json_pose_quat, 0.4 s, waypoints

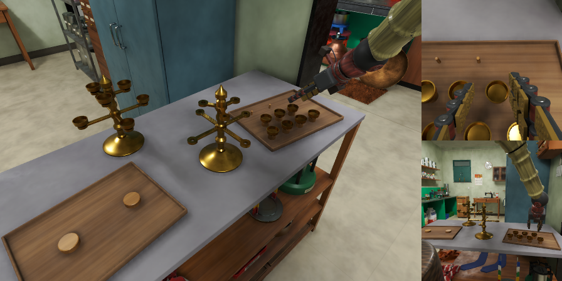R 651 -528 899, 66 -11 -74, -16 -99 0, 48. Camera 260 232 1348, 59 -51 -63, -67 -74 -2
{"arm": {"position": [0.651, -0.528, 0.899], "rotation": [0.030, 0.930, -0.072, 0.359], "gripper": 0.048}}

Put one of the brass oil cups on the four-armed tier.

{"arm": {"position": [0.651, -0.537, 0.891], "rotation": [0.033, 0.928, -0.073, 0.365]}}
